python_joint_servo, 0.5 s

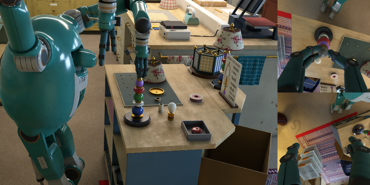R joints 12 147 14 103 -31 90 112, 308 -315 1248, 0 0 -100, 0 100 0, 126, tips 0 -75 146, 12 74 147, -12 74 147. L joints 106 58 -86 116 -76 79 -164, 384 114 1014, 0 0 -100, -48 88 0, 16, tips 0 18 145, 12 -15 146, -12 -15 146. Torso joints 486. Base. Camera 542 -1457 1651, -9 90 -42, 99 13 6
right.servo_j([0.201, 2.560, 0.247, 1.801, -0.544, 1.574, 1.960])
right.gripper.move(0.126)
right.move_thumb(0.000, -0.075, 0.146)
right.move_index(0.012, 0.074, 0.147)
right.move_middle(-0.012, 0.074, 0.147)
left.servo_j([1.845, 1.015, -1.503, 2.018, -1.327, 1.383, -2.863])
left.gripper.move(0.016)
left.move_thumb(0.000, 0.018, 0.145)
left.move_index(0.012, -0.015, 0.146)
left.move_middle(-0.012, -0.015, 0.146)
torso.move(0.486)
base.move(0.000, 0.000, 0.000)

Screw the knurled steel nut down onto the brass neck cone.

left.servo_j([1.852, 1.018, -1.513, 2.022, -1.325, 1.374, -2.643])
left.gripper.move(0.023)
left.move_thumb(0.000, 0.022, 0.145)
left.move_index(0.012, -0.019, 0.146)
left.move_middle(-0.012, -0.019, 0.147)
